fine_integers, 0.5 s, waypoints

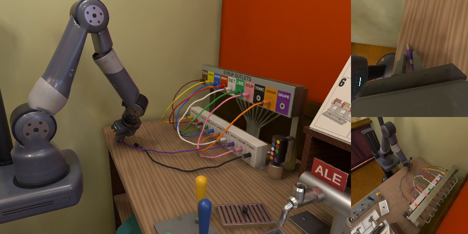R 347 193 899, -24 57 -79, 92 38 0, 20. Base. Camera 164 -813 1335, 38 86 -32, 91 -41 0
34749,19286,89916,-14130,-21185,-4892,1961,0,0,0

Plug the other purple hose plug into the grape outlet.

34767,19280,89943,-14135,-21190,-4891,0,-3,2,3
